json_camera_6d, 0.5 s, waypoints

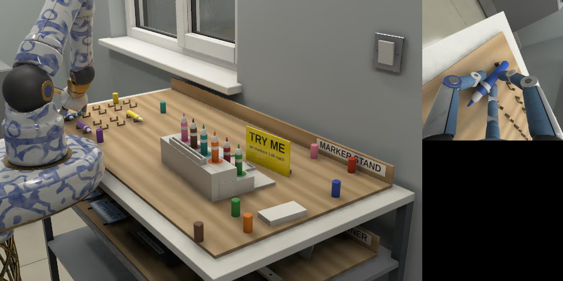R -488 -91 1833, -39 45 80, 51 -62 59, 22, tips 0 -22 146, 17 10 146, -13 8 147. Base. Camera 612, -2 -93 -37
{"arm": {"position": [-0.488, -0.091, 1.833], "rotation": [-0.767, -0.642, -0.009, 0.513, -0.621, 0.593], "gripper": 0.022, "thumb": [0.000, -0.022, 0.146], "index": [0.017, 0.010, 0.146], "middle": [-0.013, 0.008, 0.147]}, "base": [0.000, 0.000, 0.000]}

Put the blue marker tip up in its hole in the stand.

{"arm": {"position": [-0.468, -0.112, 1.803], "rotation": [-0.751, -0.656, 0.075, 0.558, -0.570, 0.603], "gripper": 0.000, "thumb": [0.000, -0.011, 0.141], "index": [0.004, 0.003, 0.140], "middle": [0.000, 0.000, 0.139]}, "base": [0.000, -0.001, 0.000]}
